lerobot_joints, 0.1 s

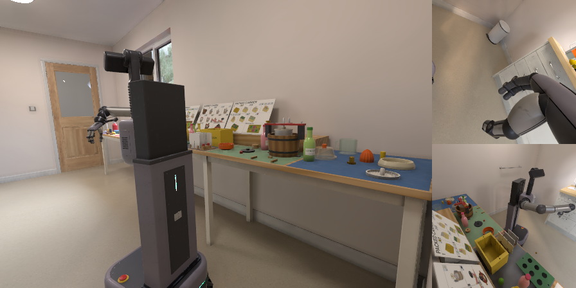R joints 115 36 75 83 -37 -75 -63, 480 -20 861, 0 0 -100, -26 97 0, 47, tips 13 9 104, 20 69 105, 6 69 105, -8 34 55. Torso joints 543. Base. Camera -779 632 998, 53 -84 -15, -85 -53 -3
{"j1.pos": 115.1, "j2.pos": 35.7, "j3.pos": 75.5, "j4.pos": 83.3, "j5.pos": -37.4, "j6.pos": -74.6, "j7.pos": -62.8, "grip.pos": 58, "thumb_x.pos": 12.5, "thumb_y.pos": 9.4, "thumb_z.pos": 104.0, "index_x.pos": 20.4, "index_y.pos": 69.1, "index_z.pos": 104.9, "middle_x.pos": 5.7, "middle_y.pos": 69.2, "middle_z.pos": 105.0, "ring_x.pos": -8.5, "ring_y.pos": 34.0, "ring_z.pos": 55.4, "t1.pos": 542.6, "forward.pos": 0.0, "left.pos": 0.0, "turn_left.pos": 0.0}

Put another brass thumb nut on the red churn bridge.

{"j1.pos": 114.7, "j2.pos": 35.8, "j3.pos": 75.3, "j4.pos": 83.6, "j5.pos": -37.7, "j6.pos": -74.1, "j7.pos": -63.1, "grip.pos": 59, "thumb_x.pos": 12.6, "thumb_y.pos": 9.2, "thumb_z.pos": 104.0, "index_x.pos": 20.4, "index_y.pos": 69.3, "index_z.pos": 104.9, "middle_x.pos": 5.6, "middle_y.pos": 69.4, "middle_z.pos": 105.0, "ring_x.pos": -8.5, "ring_y.pos": 33.5, "ring_z.pos": 54.8, "t1.pos": 519.7, "forward.pos": 0.0, "left.pos": 0.1, "turn_left.pos": 0.0}
